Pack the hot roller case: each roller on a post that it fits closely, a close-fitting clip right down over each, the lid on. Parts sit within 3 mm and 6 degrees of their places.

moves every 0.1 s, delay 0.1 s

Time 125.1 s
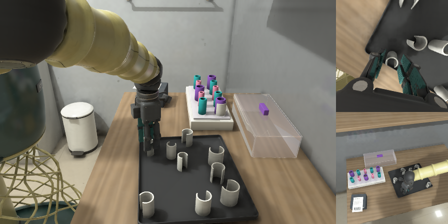C528 R485617424500600500538500408043e459508319

hold
hold
hold
R500500501500500500474
hold
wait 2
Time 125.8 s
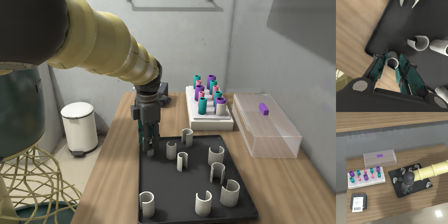C528 R485618424500600500538500408027e459508319

R500494500
R500483500
R500470501
R500459501
R503454505
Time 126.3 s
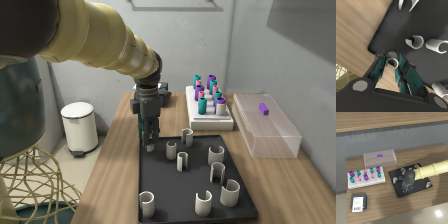C528 R485611424500600500538500408027e457505318

R508453511
R515460520
R522471530
R528482537
R530493540
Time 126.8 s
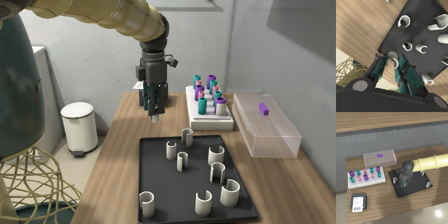C528 R491589432500600500538500408027e456495324

R530498541
R531500541
R531500542
R531501541
R531501541
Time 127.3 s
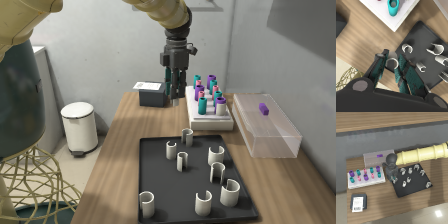C528 R508586454499600500538500407027e469492347

R531501541
R530501541
R530501541
R528501537
R524503531
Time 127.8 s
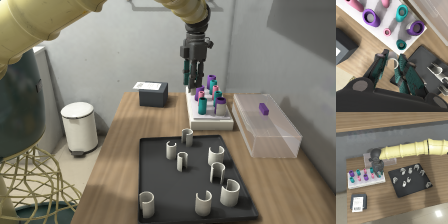C528 R525586477499600500538500407027e480496371

R518504523
R512504515
R506503507
R502503503
hold
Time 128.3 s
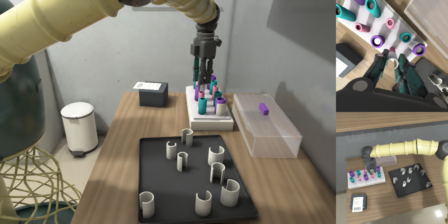C528 R533588488500600500538500407027e484499383

hold
R500500500
hold
hold
R500500500
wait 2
R500501500
R500502500
R500504501
